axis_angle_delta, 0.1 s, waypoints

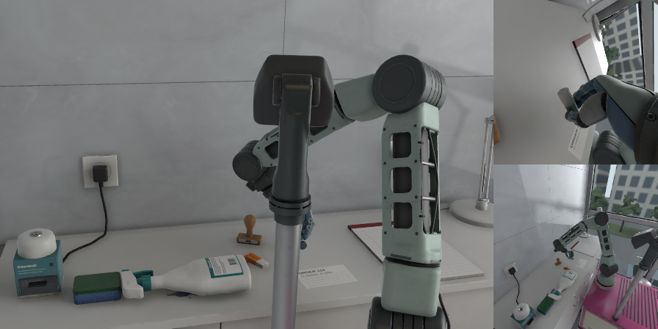R 645 8 844, -40 1 -91, 5 -100 -4, 14, tips 12 27 104, 18 54 105, 4 54 105, -11 49 103, -23 50 92. Camera -467 427 1441, 91 -24 -33, -24 -97 2

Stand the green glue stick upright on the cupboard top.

position: 2.7 -1.7 4.0; rotation: 0.58 -0.50 0.64 16.6; gripper: 0.0; thumb: 0.1 1.2 -0.4; index: -0.1 -0.9 -0.3; middle: 0.0 -0.5 -0.2; ring: 0.0 -0.3 -0.1; little: 0.0 0.1 0.0
